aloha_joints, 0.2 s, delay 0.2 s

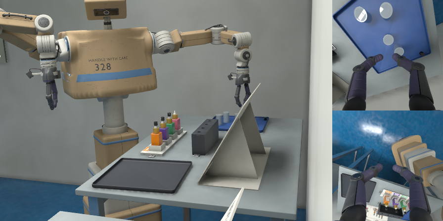R joints 140 54 -123 139 -75 25 14, 269 -324 1072, 0 0 -100, -92 40 0, 23, tips 0 -20 146, 0 20 146. L joints 127 82 -133 93 -83 6 28, 285 565 961, -1 -2 -100, -32 95 -2, 21, tips 0 19 146, 0 -18 146. Torso joints 556. Base. Camera 1822 -567 1357, -88 41 -21, 43 90 -5
[2.216, 1.425, -2.323, 1.619, -1.445, 0.099, 0.487, 0.17, 0.000, 0.019, 0.146, 0.000, -0.018, 0.146, 2.447, 0.942, -2.142, 2.426, -1.314, 0.433, 0.241, 0.18, 0.000, -0.020, 0.146, 0.000, 0.020, 0.146, 0.556, 0.000, 0.000, 0.000]

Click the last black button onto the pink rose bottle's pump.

[1.859, 1.298, -2.262, 0.944, -1.267, 0.302, 0.275, 0.17, 0.000, 0.019, 0.146, 0.000, -0.018, 0.146, 2.445, 0.941, -2.140, 2.425, -1.316, 0.433, 0.240, 0.18, 0.000, -0.020, 0.146, 0.000, 0.020, 0.146, 0.556, 0.000, 0.000, 0.000]
